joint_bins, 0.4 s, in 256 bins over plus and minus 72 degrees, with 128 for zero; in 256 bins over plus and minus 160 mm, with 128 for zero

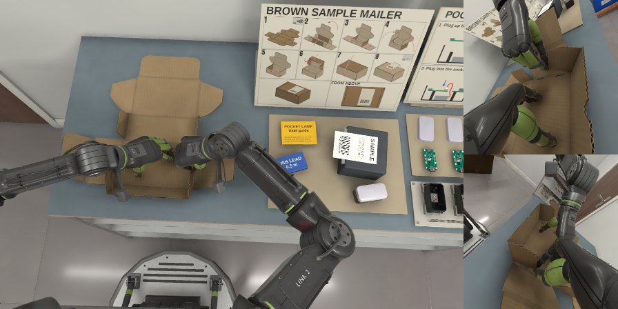R joints 50 43 -58 100 86 -68 -43, 436 -116 55, 1 0 -100, 5 100 0, 0, tips 17 39 125, 17 56 125, 6 45 62, -10 44 55, -22 42 50. L joints 61 31 -84 102 53 -49 18, 450 -4 17, 1 -1 -100, -54 84 -2, 83, tips 15 3 125, 21 -95 127, 4 -95 125, -12 -100 122, -28 -99 105. Torso joints 416. Base. Camera 163 -228 1014, 31 1 -95, 2 -100 0

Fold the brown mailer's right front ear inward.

128 128 128 128 128 128 128 39 127 119 128 127 135 128 128 127 134 128 126 135 128 127 133 128 128 128 128 128 128 128 181 128 127 128 128 129 128 128 128 128 128 128 128 128 128 128 128 128 128 128
